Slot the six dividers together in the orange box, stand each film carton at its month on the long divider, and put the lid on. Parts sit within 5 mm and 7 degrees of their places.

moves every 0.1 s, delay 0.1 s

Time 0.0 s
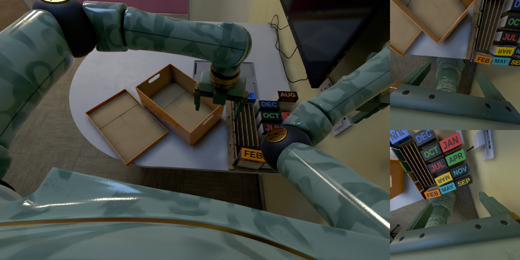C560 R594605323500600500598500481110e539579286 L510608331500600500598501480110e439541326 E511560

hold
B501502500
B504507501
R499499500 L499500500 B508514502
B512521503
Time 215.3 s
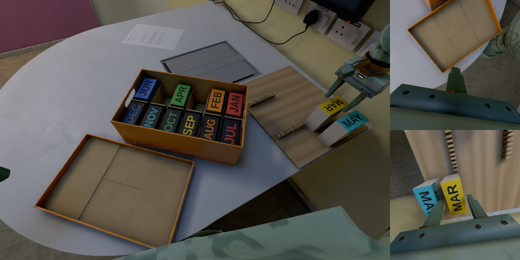C557 R608605344501600500453500588056e625538275 L402581277525597497545486412000e357533214 E489557

hold
hold
hold
R500503500499500499500
R500508500498499499500
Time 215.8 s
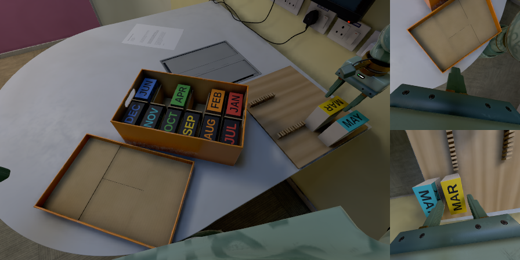C557 R608605345501600500452501588056e625538276 L402581277525597497545486412000e357533214 E489557

R500513500
R500515500
R500513499
R500510499
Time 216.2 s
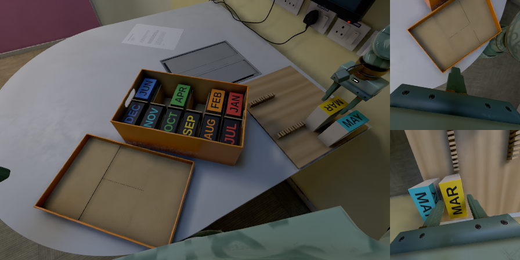C557 R608611345502600498451503587056e624540277 L402581277525597497545486412000e357533214 E489557

hold
R500502500
hold
R500500500500500500486
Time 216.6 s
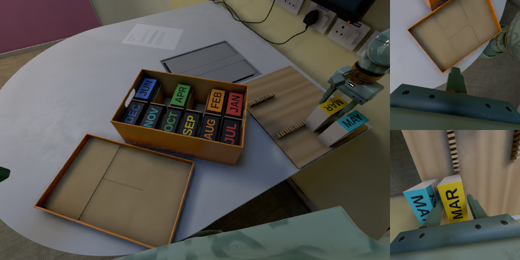C557 R608613345502600498451503587056e624540277 L402581277525597497545486412000e357533214 E489557

R500499499
hold
hold
hold
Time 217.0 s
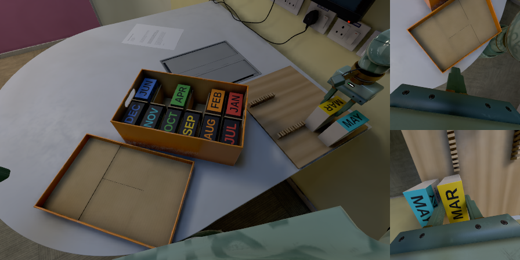C557 R608613345502600498451503587045e624540277 L402581277525597497545486412000e357533214 E489557

hold
R500492500
R500483500
R500470500
R500459499
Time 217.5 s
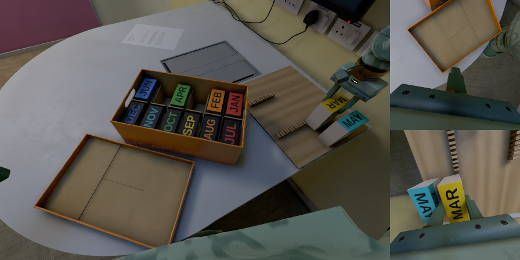C557 R608608345502600498451503587045e624539277 L402581277525597497545486412000e357533214 E489557

R500450499
R499446500
R494446500
R488451501500502500500
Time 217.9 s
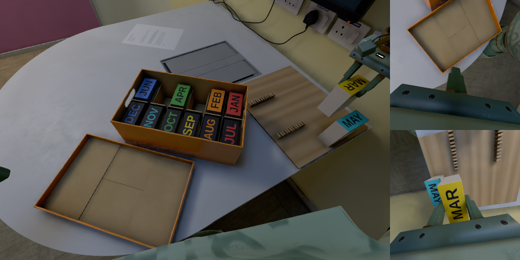C557 R607585345502600498451502587045e625535276 L402581277525597497545486412000e357533214 E489557

R484467501500508500500
R481484502500515500500
R475494502500519500500
R471498502500520501500e494496512
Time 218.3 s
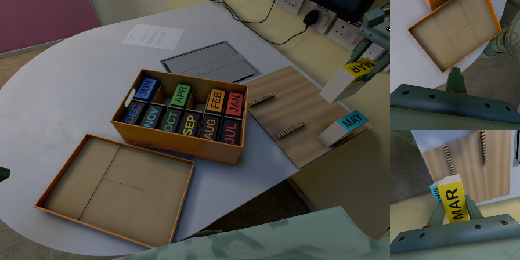C557 R599576345502600498468502595045e623533279 L402581277525597497545486412000e357533214 E489557

R468500502500519501500e493495513
R467500502500519500500
R467500502500519500500
R467499503501520500500
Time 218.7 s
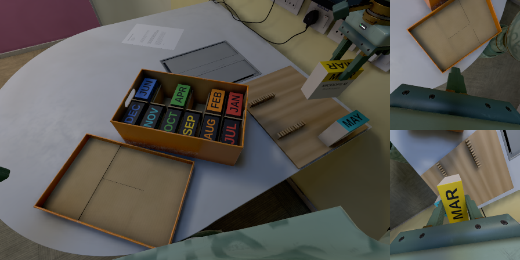C557 R587576346501600498493502600045e621532283 L402581277525597497545486412000e357533214 E489557

R468500502500520501500
R468500502500519501500
R467499502500519500500
R467499503500519500500
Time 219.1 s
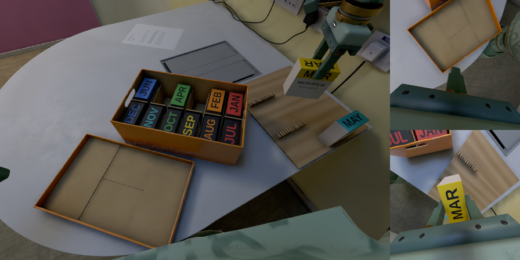C557 R571576348501600499525501597045e615531292 L402581277525597497545486412000e357533214 E489557

R467500503501520500500
R468500502501520500500
R468499502500519501500
R468499502500519501500
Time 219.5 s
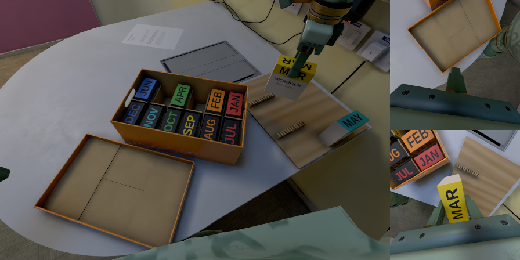C557 R559576349501600499548500588045e610529297 L402581277525597497545486412000e357533214 E489557

R468500502500519500500
R468500503501519500500
R468500503501519500500
R468499502500520501500
